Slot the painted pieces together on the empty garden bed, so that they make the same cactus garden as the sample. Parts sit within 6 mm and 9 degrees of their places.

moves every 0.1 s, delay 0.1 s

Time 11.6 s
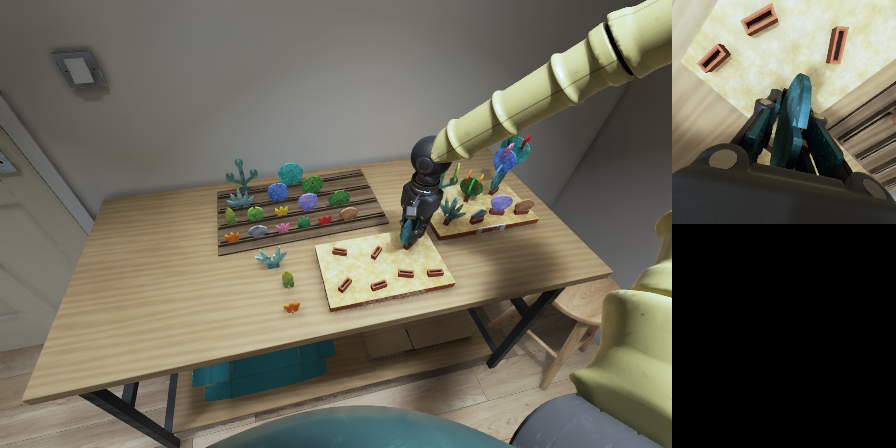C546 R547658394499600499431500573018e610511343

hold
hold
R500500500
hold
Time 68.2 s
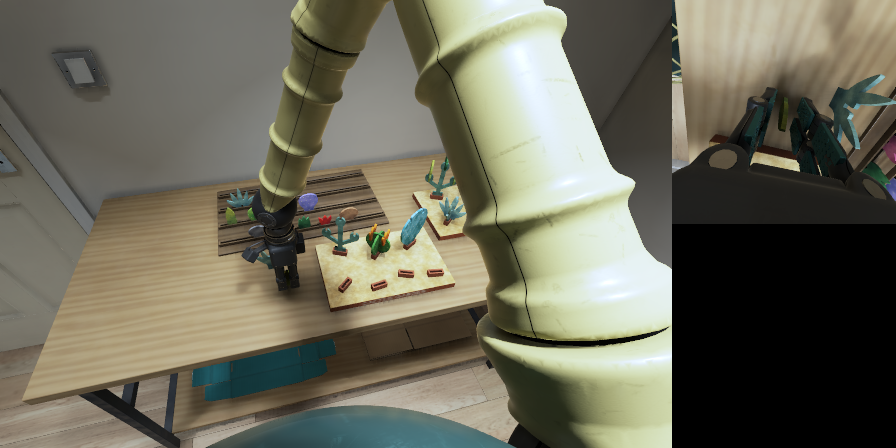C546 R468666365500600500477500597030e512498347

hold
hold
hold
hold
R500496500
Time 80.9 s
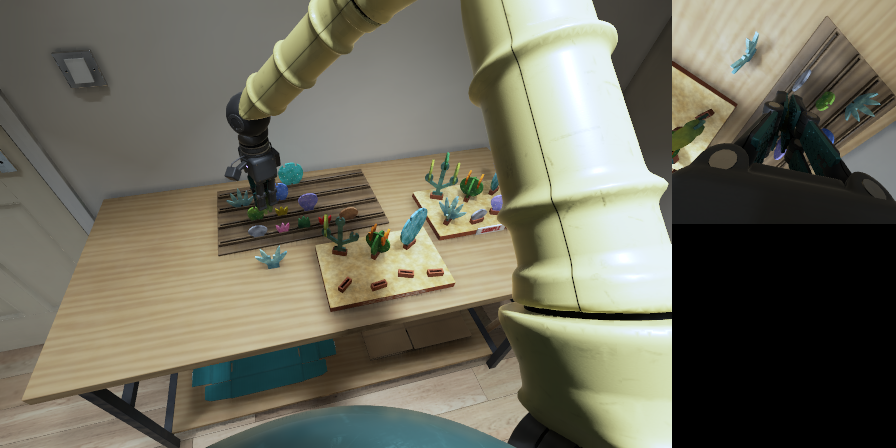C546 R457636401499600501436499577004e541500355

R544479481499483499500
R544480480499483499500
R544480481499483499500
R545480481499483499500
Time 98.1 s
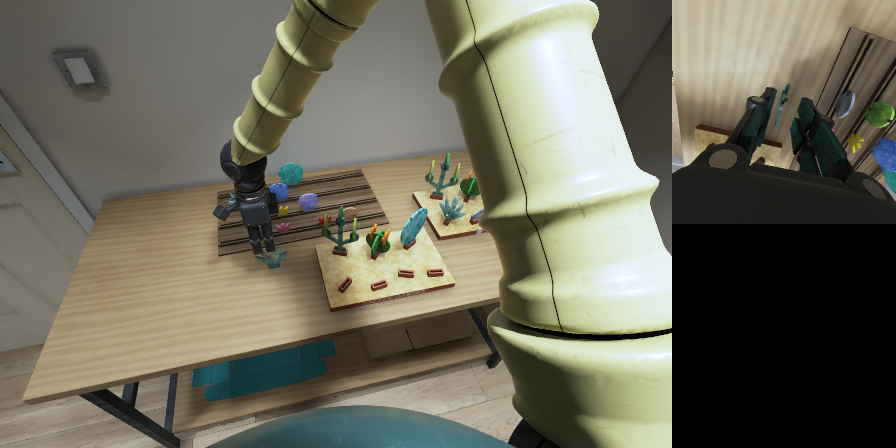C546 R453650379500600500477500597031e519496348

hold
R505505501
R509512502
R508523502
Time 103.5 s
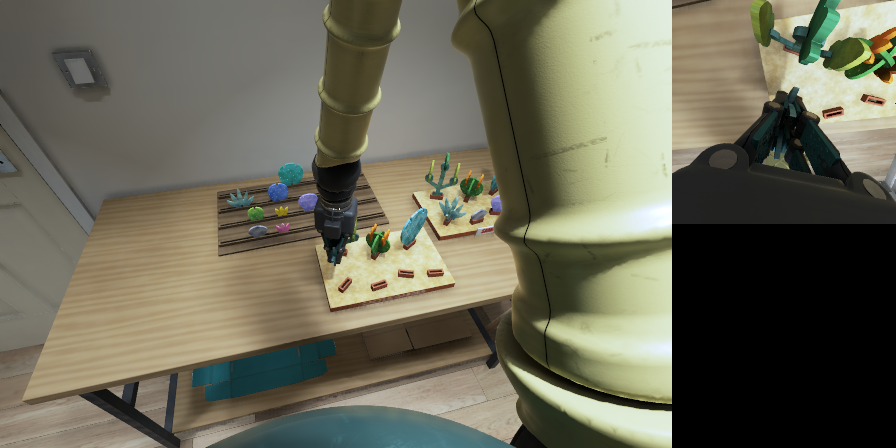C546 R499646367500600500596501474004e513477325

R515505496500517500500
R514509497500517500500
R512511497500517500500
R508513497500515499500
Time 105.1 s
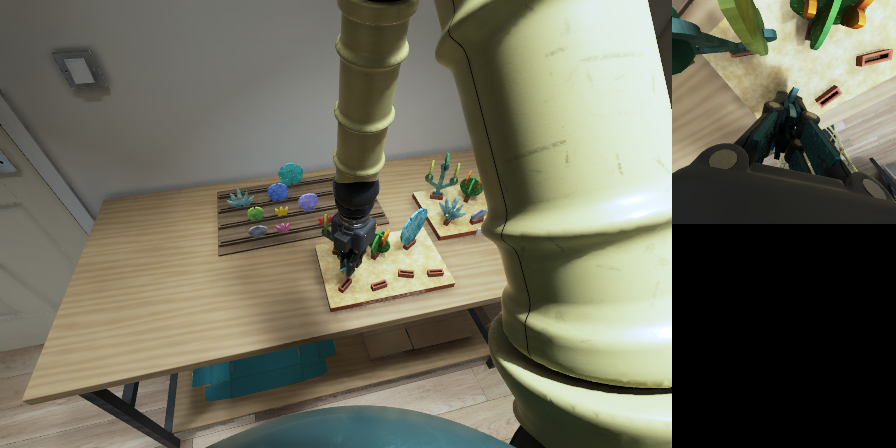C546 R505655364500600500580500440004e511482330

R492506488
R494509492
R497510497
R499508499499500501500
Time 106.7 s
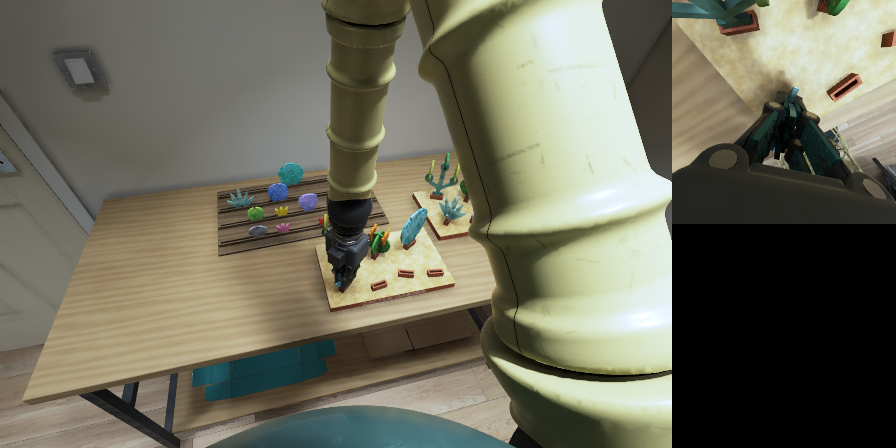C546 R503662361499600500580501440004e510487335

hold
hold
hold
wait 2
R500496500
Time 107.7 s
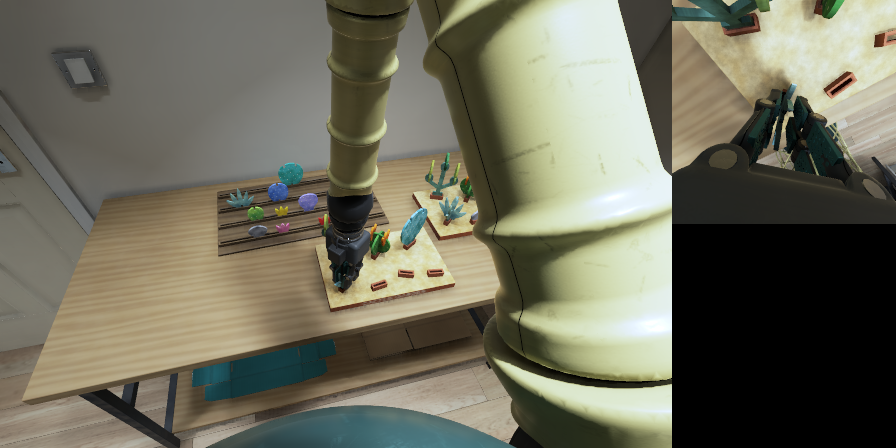C546 R503654361499600500580501440018e510480328

R494455505500502500503
R485460515500504499500
R474470526500507499507
R465483534499508500500e477505493
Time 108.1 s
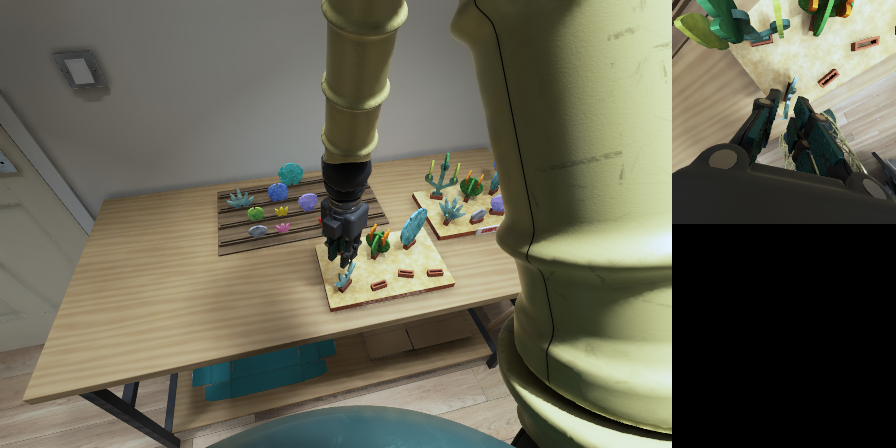C545 R498638366500600500577500436024e505472313

R461494538499509500504e475514504
R461501540500510500500e470520509
R460504541501510500500e470523513
R459506539501510501500e480523518
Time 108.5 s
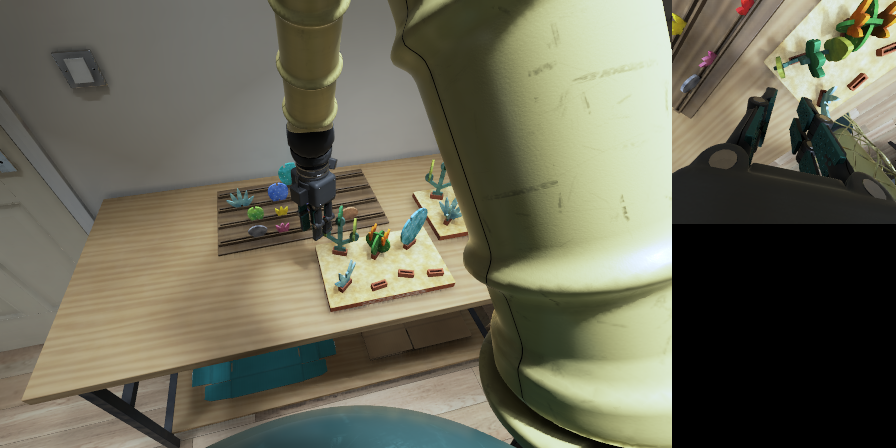C546 R481635382500600499567499425029e493480316

R461507537500510501500e489523522
R463507538500511501500e492523524
R463507538501511500500e494524525
R462508537501510500500e495525525
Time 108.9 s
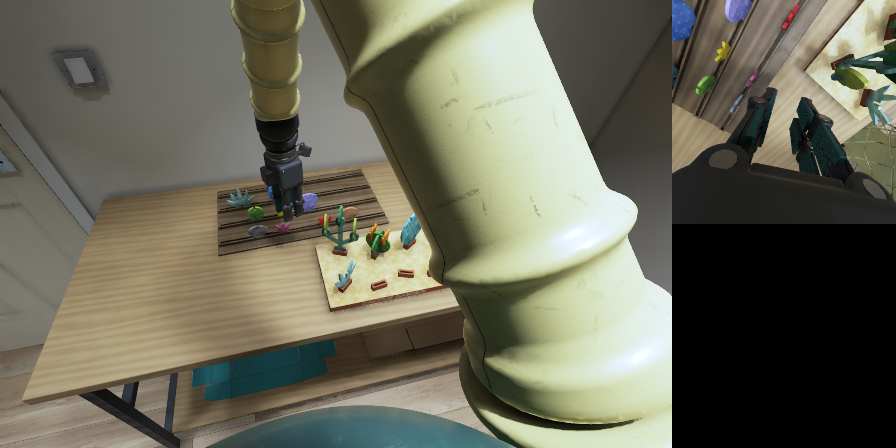C546 R464638399500600499554499416029e488490326

R462507537501510501500e493528524
R462507539501511501500e494530525
R461508539501511501500e491534525
R461508539501509501500e491536525
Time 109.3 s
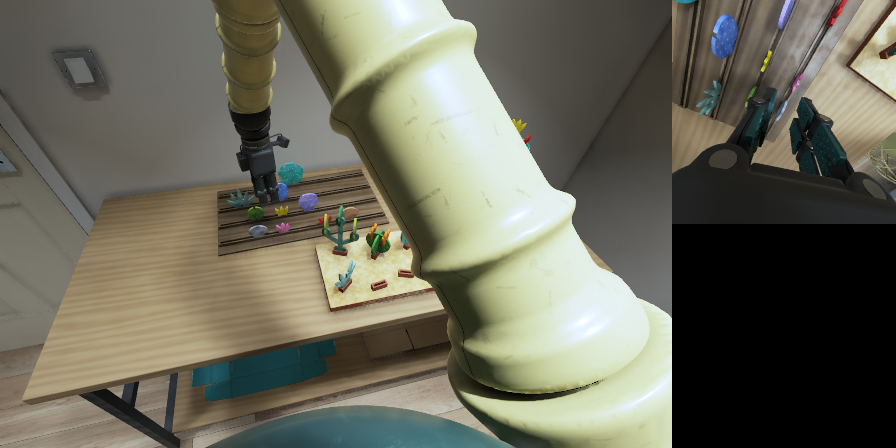C546 R445642418500600499538499407029e484504337

R462509537501508500500e492538524
R467509533501507500500e491537519
R473509528501506501500
R480508521501504501500
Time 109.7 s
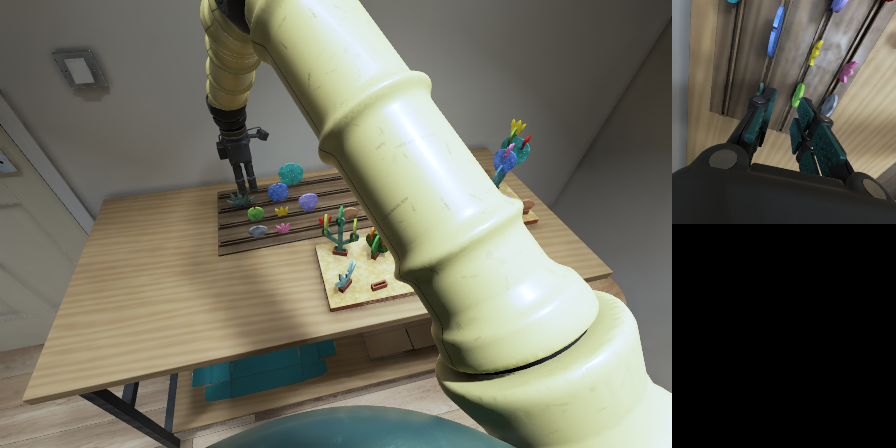C546 R432645431501600499529499404029e480521346

R486507514501503501500
R492506507
R497504503
hold
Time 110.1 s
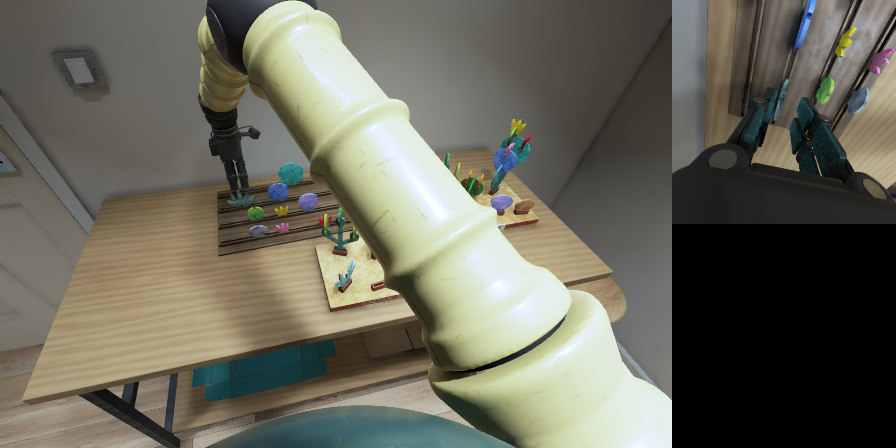C546 R427648436500600499525499403029e478527348

hold
hold
R500500500
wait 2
R497505499
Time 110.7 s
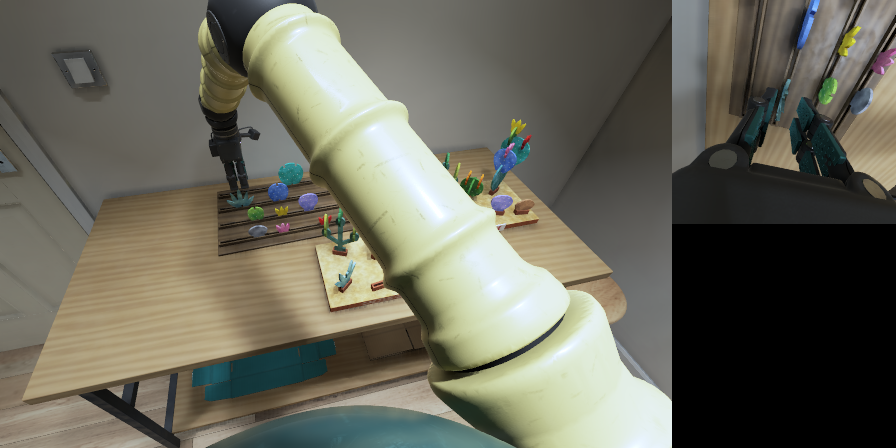C546 R427648437500600500525500403029e478527348

R493511498e500508504
R494519498e504513510
R497524500e502516509
R499524500e499515506
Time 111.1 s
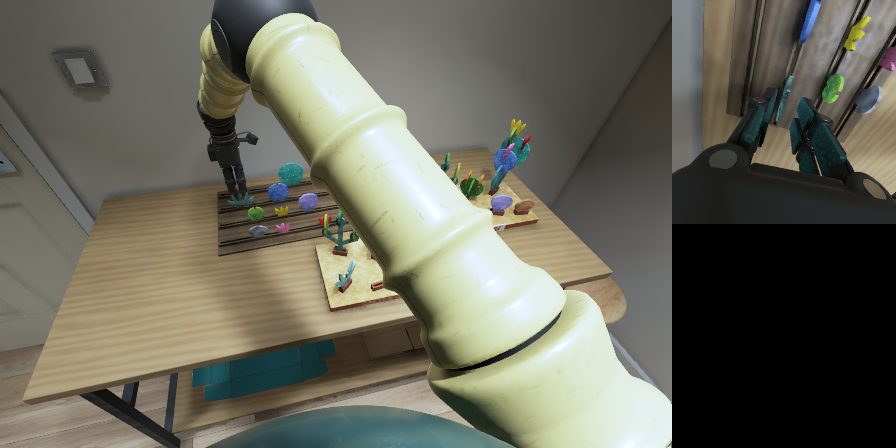C546 R425654436500600499525500403029e479532351

R499519499e499512505
R500513499
R501508500
hold
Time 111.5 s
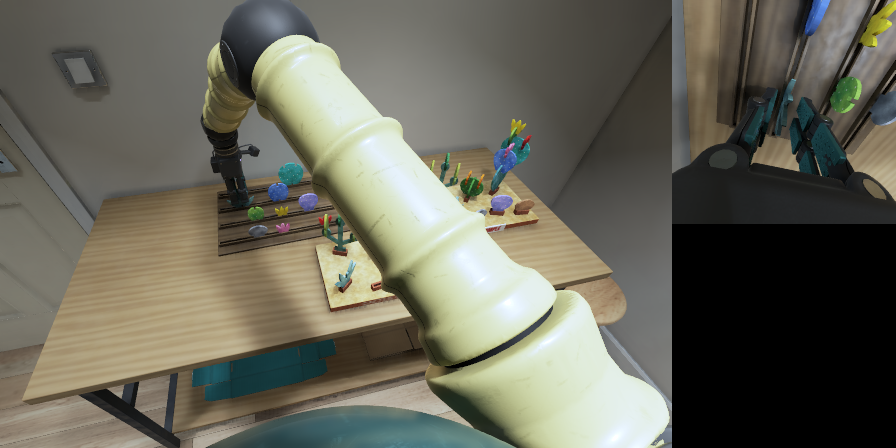C546 R425662436500600500525500403029e478536353

hold
R499500499500500500471
hold
R500500500
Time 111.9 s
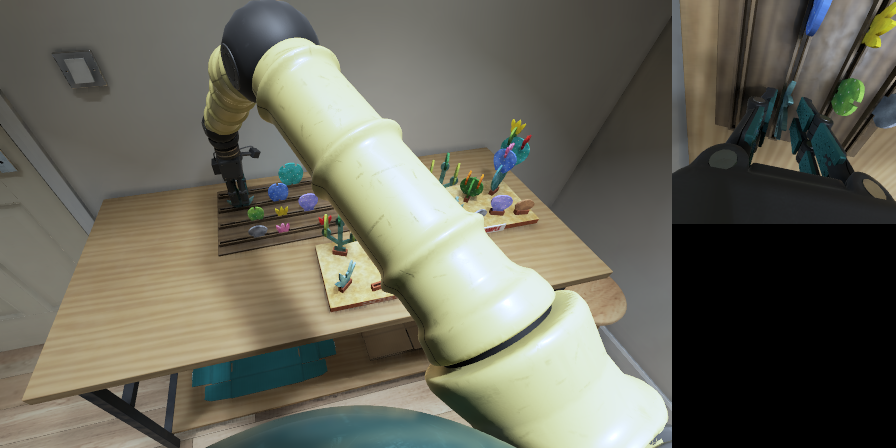C546 R425663436500600500525500403023e478537353

hold
hold
hold
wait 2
R500496500
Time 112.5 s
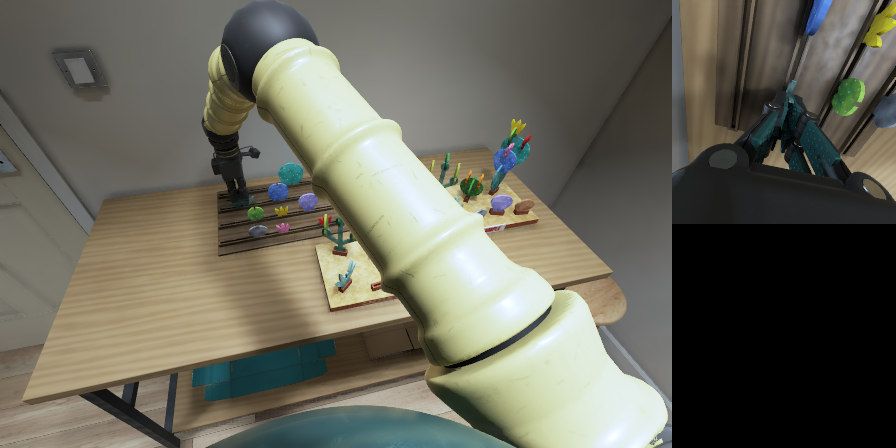C546 R425663436500600499525500403004e478537353

R500491499
R501483498
R504477495500502500500
R513473488500504500500
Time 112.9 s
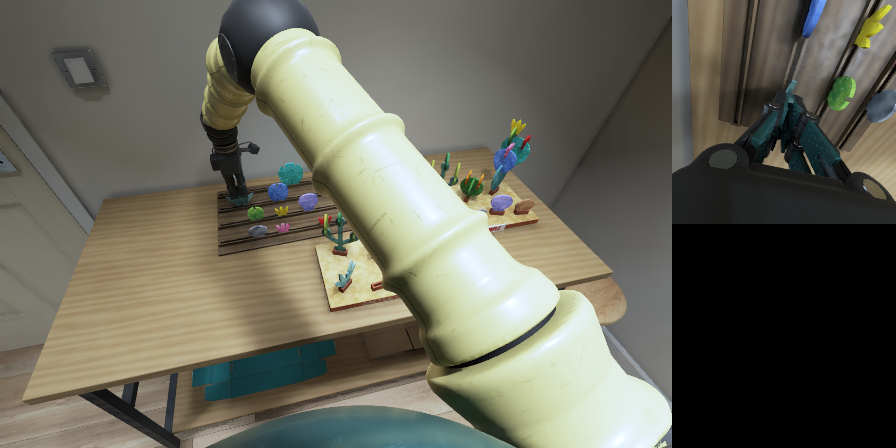C546 R425656435499600500524500403004e479531350

R522473480500506500500
R530476472500509500500
R536481466499511499500
R541486462499512499500
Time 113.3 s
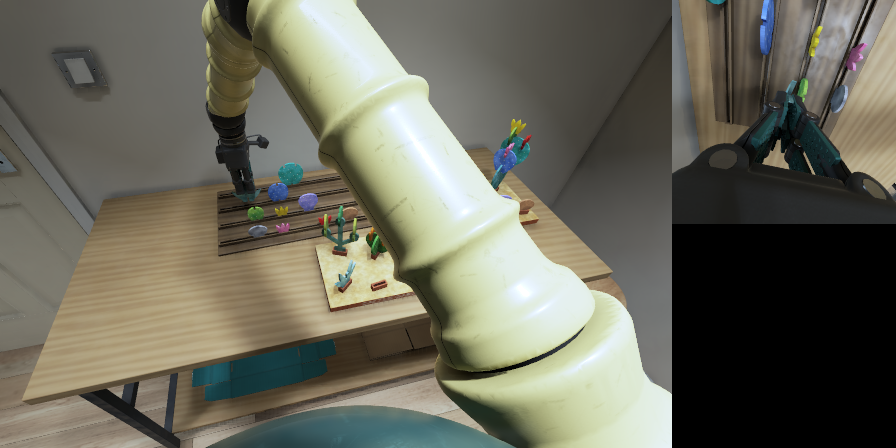C546 R440645422499600501509501400004e483512342

R543490460499513499500e515460478
R541492461499513500500
R539494464499512500500
R538495464499513499500
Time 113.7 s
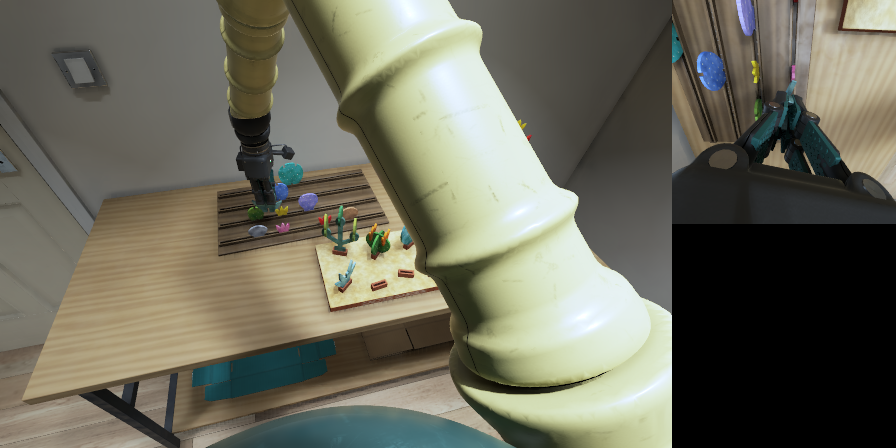C546 R455642407499600501492501400004e489495333

R539495463499514499500
R540494463499514500500
R540494463499513500500
R539495464499513499500e515478483
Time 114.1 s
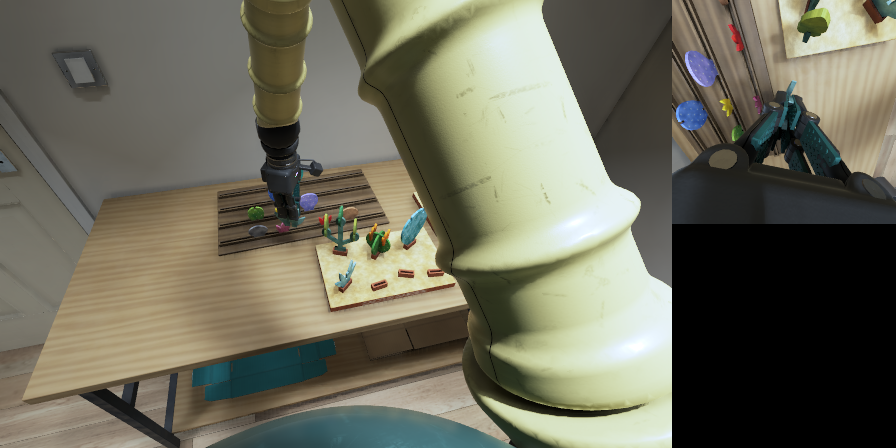C546 R473640391499600500472500404004e494484324

R538495464499513499500e515479483
R540495462500513500500e516480483
R542495461500513500500e518480483
R541497462499512499500e518483485
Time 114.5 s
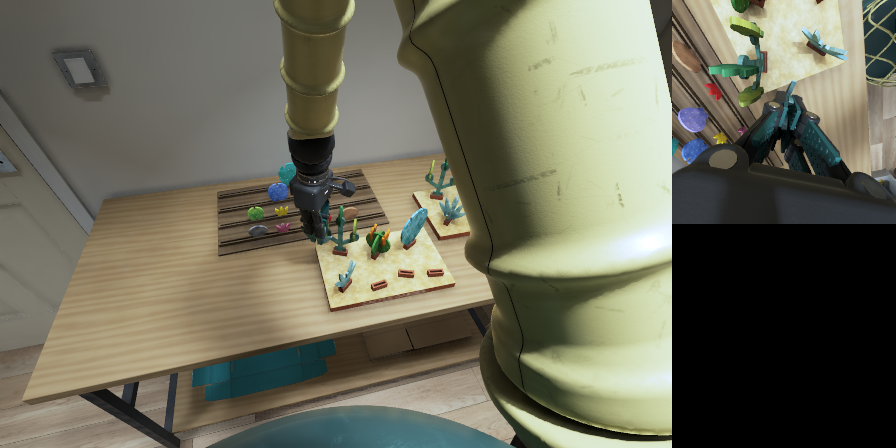C545 R493638372499600501452500413004e503475316

R538500464499510499500e518486489
R534504468499508499500e516490494
R529506473499507500500e514494499
R520509481500505500500e509500505
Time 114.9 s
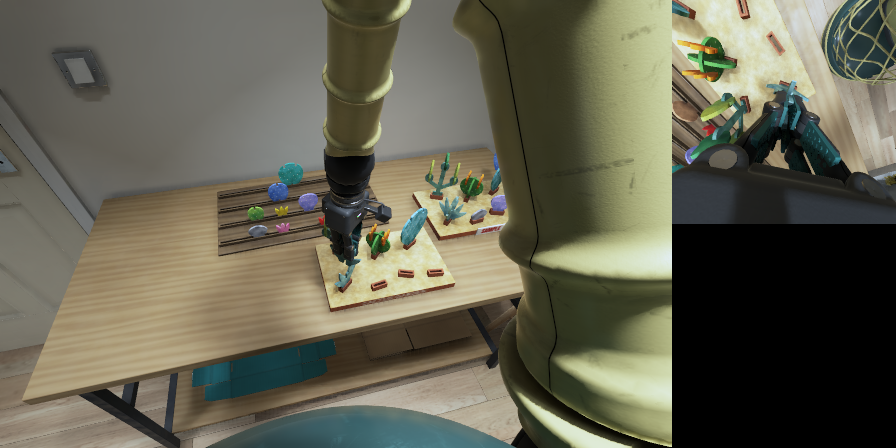C546 R506639359499600500441500419004e511470314

R511511489500503499500e504503508
R505510495e500505508
R501506499e499504506
R500502500e499501503
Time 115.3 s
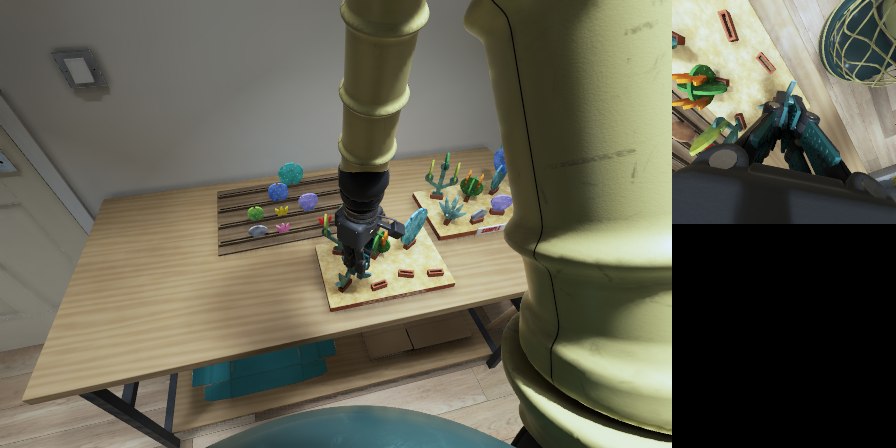C546 R509643357500600500440500420004e512472317

Re500500501
hold
hold
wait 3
R494500503
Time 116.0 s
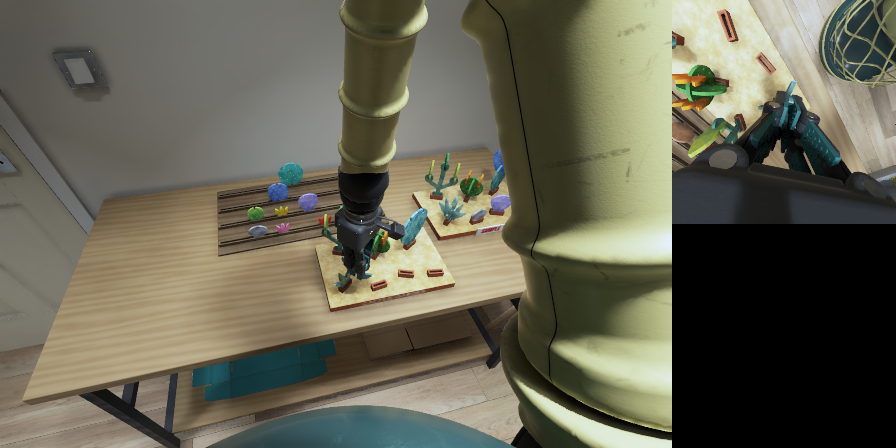C546 R509643357500600500440500420004e512472317

R489501507
R486504508
R487507507
R493509505
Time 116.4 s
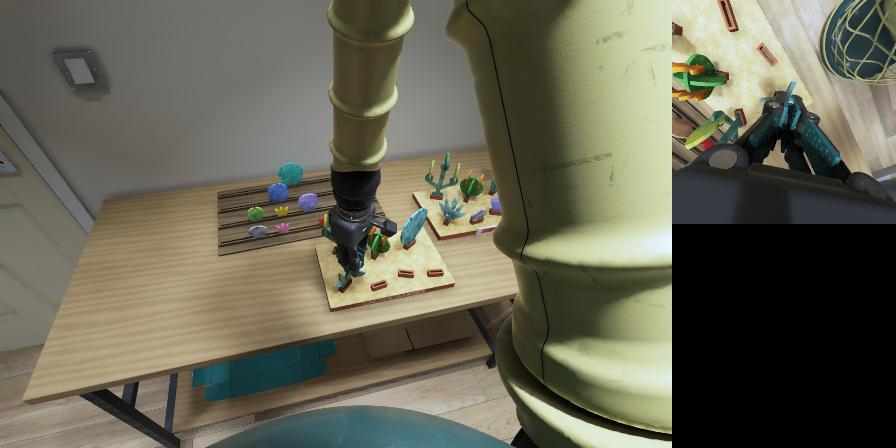C546 R503645360500600500440500420004e508474318

R498511502
R500511500
R500510499
R500509500
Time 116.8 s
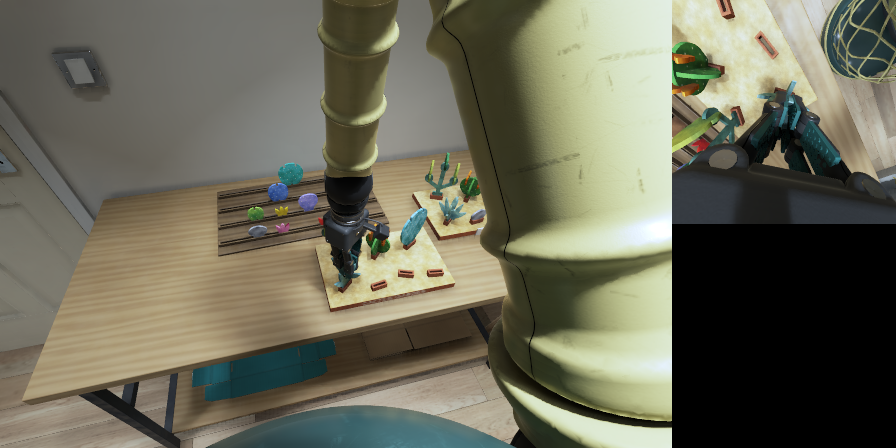C546 R503650361500600500440500420004e507478323

R500507500
R500504500
hold
hold
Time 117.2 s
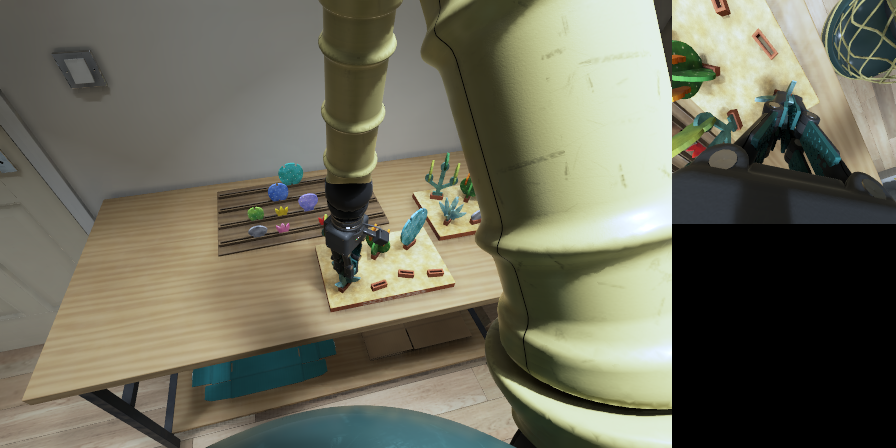C546 R503652361500600500440500420004e507479325

R500503500
R500506500
R500508500
R500507500
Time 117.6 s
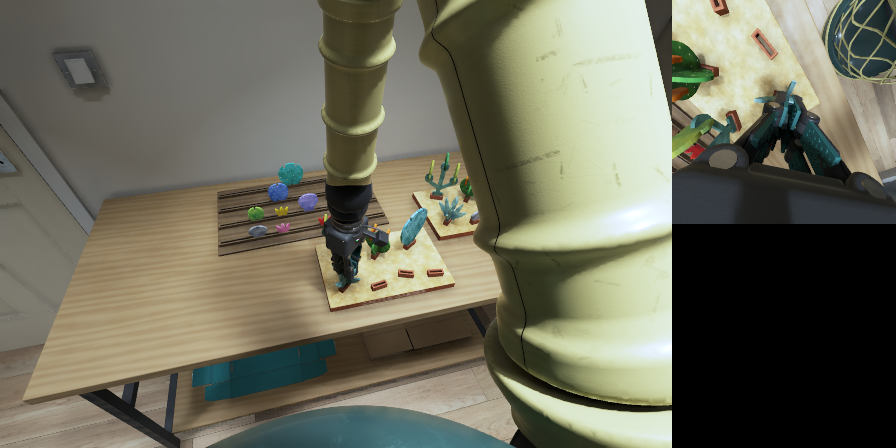C546 R503653361500600500440500420004e507481327

hold
hold
R500501499
R500501499500501500512
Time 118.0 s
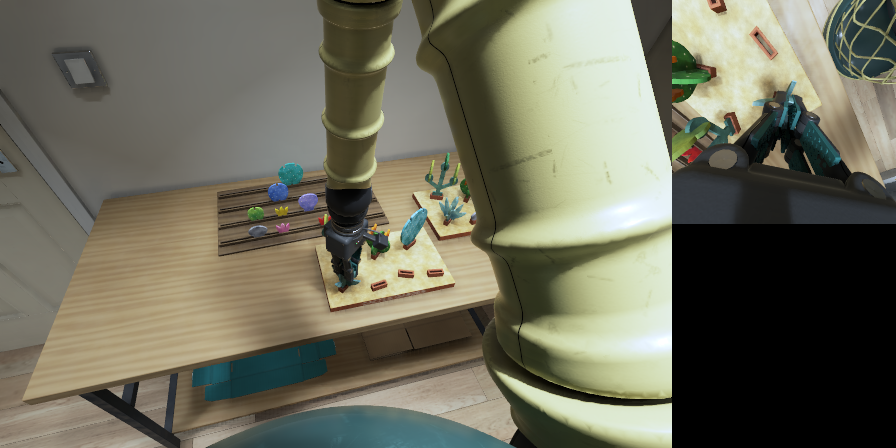C546 R503655361500600500440500420004e507481328

hold
hold
hold
hold
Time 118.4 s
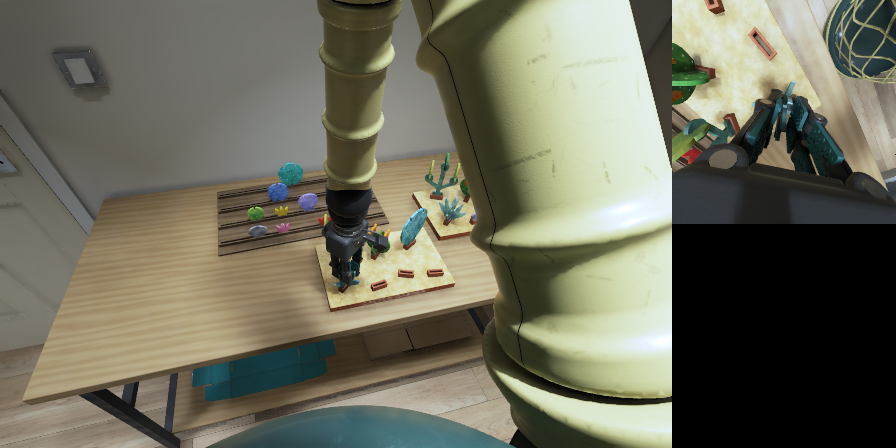C546 R503655361500600500439500420018e507482328

hold
R499496500
R499490500
R500478500
R499468501500499500500
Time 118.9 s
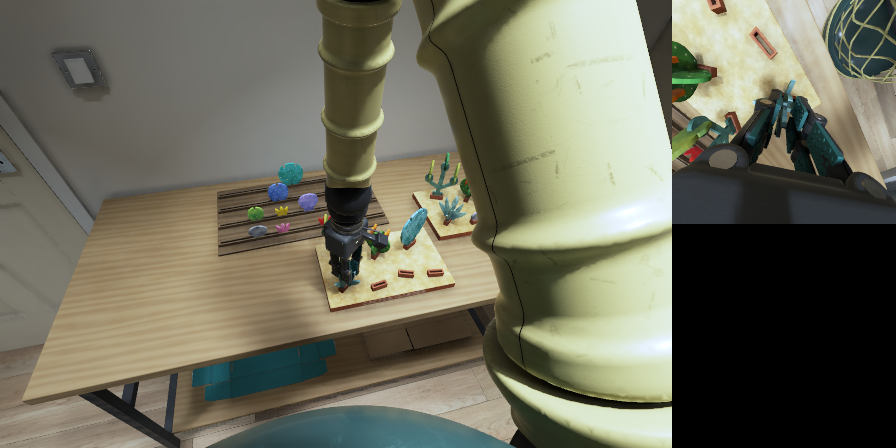C546 R503650361500600500439500420018e507478323

R494470504500498500500
R486479510500496500505
R472488521499491500500
R461494530499486500507
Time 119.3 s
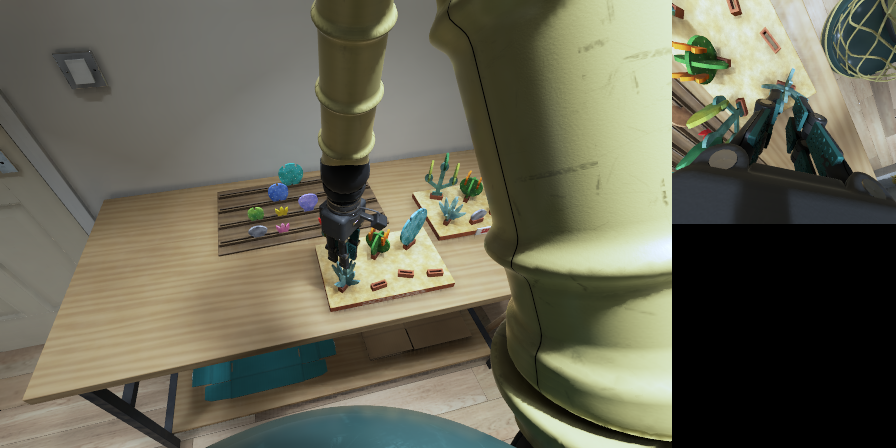C545 R498641364500600500444500417023e503474315

R459498531500484500500e484513508
R460500529500483500500e488514511
R463501529500483500500e489514513
R464503528500482500500
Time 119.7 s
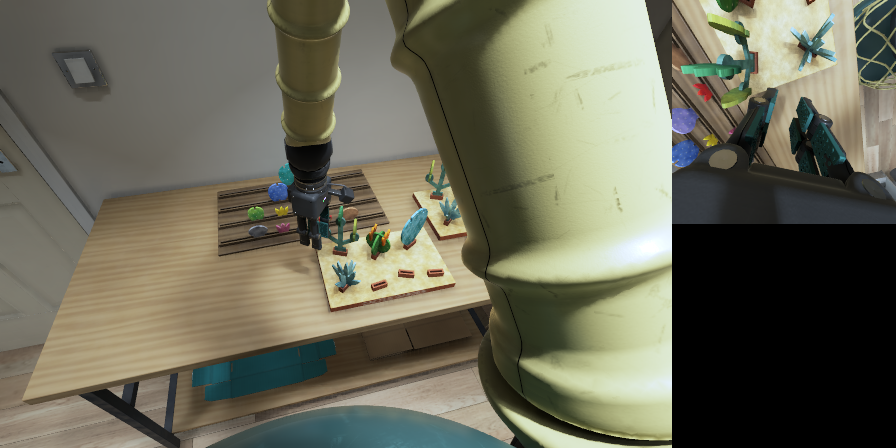C546 R481640378500600499466500406028e496480319

R463504527501482501500
R463504527501483501503
R464505527500483501503
R464507528500483500503
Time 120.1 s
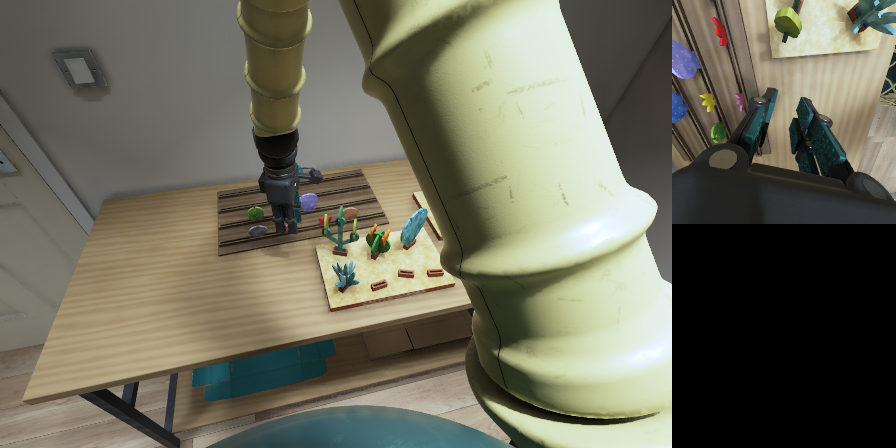C545 R463642391500600499495499400031e492488326

R465511527501484500500
R466515525501485501500e493526522
R472518520500487501500
R481520516500490501500
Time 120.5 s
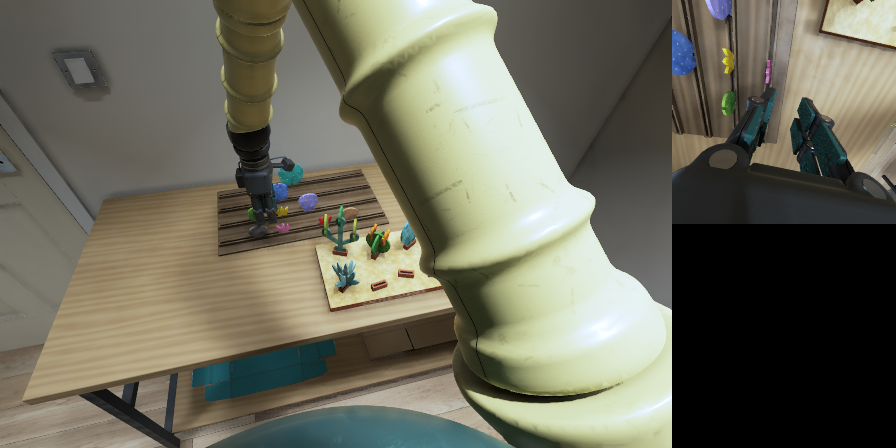C546 R449648402500600499518499402031e488499335

R488519509501493501500
R493516503501496500500
R497510501
R500506500
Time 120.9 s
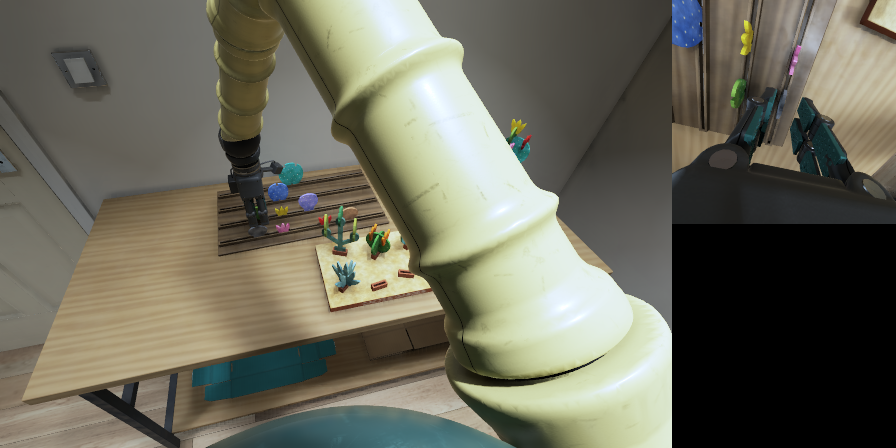C546 R445655405501600499525499403031e485505339

R501502500
hold
hold
hold
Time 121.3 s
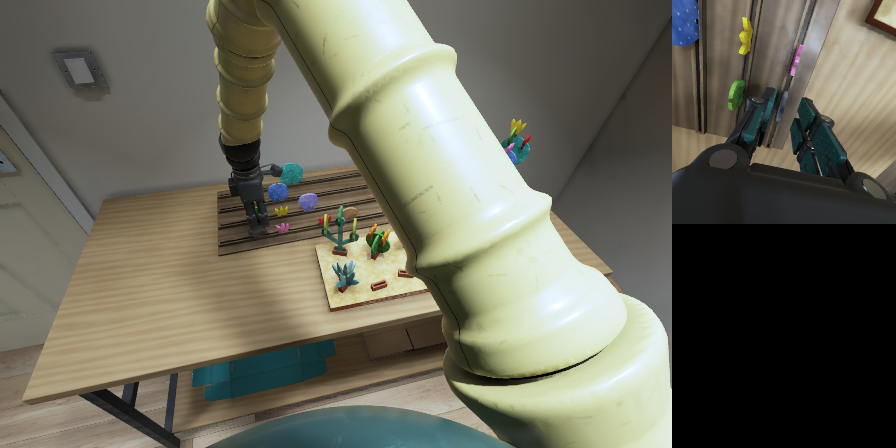C546 R445656405500600500525500403031e485506339

hold
R496507499
R492514498
R493520498
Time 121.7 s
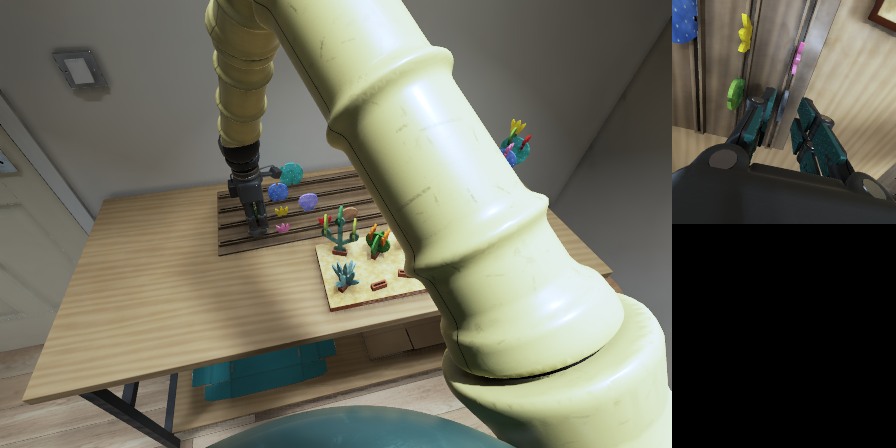C546 R443659405500600500525500403031e483508340

R497521500
R500516500500500501500
R501511500
hold
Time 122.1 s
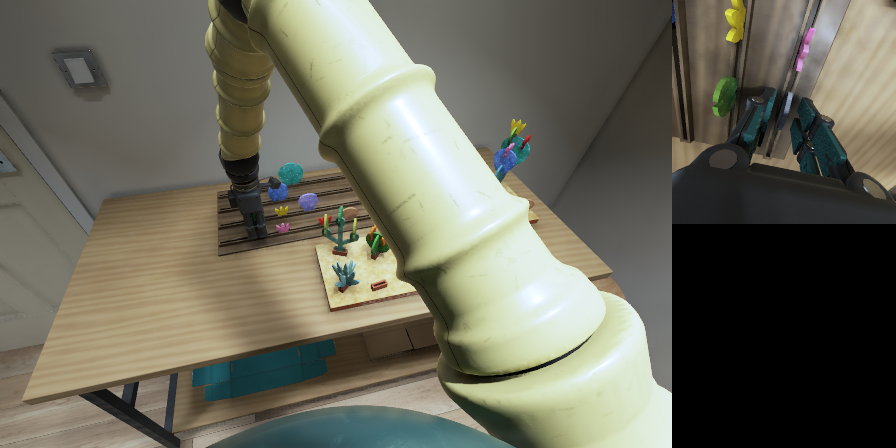C546 R443666405500600499525499403031e482513342

hold
R500499499500500500469
hold
R500500500
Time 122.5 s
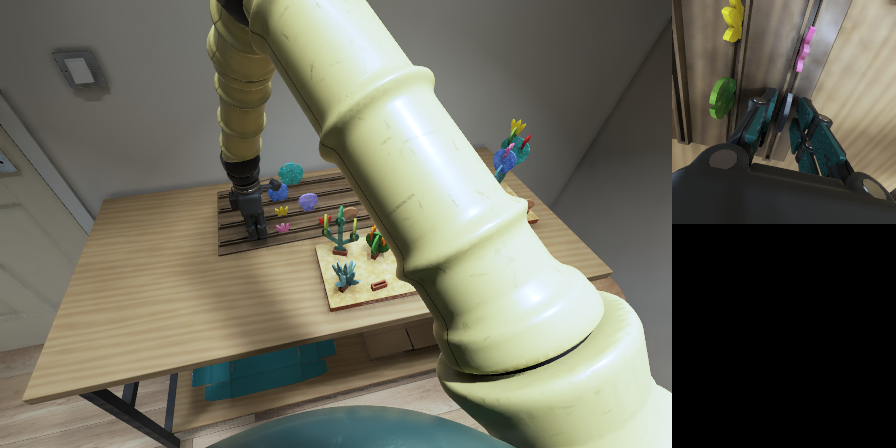C546 R443666405500600499525499403007e482513342

hold
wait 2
R500497500
R500492500
R501484499
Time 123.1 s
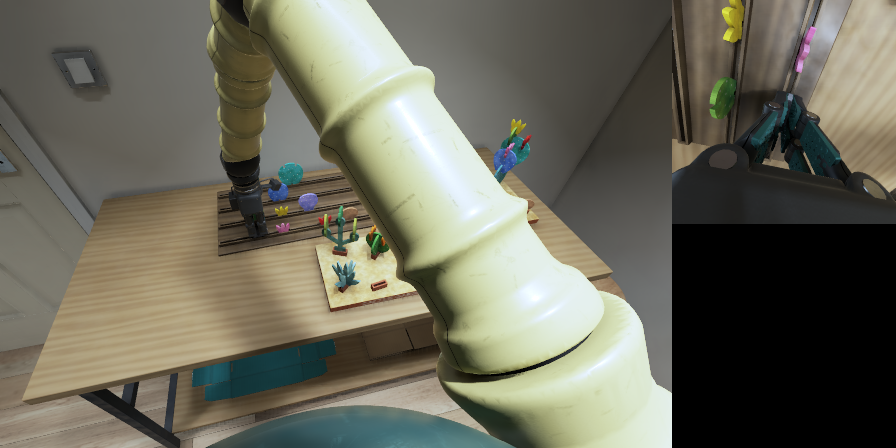C546 R443665405500600499525499403004e482512342

R502476498e508483493
R507469496e512476490
R513463494500499500500e516470486
R522461489e521466484
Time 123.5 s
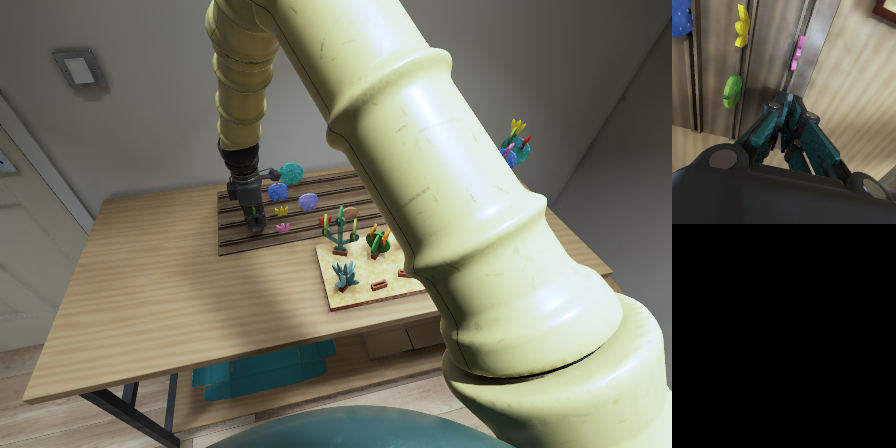C546 R446652403499600500525500403004e487502337

R529462485e525464482
R534465483e528465482
R538469482499499499500
R541472481499498499500
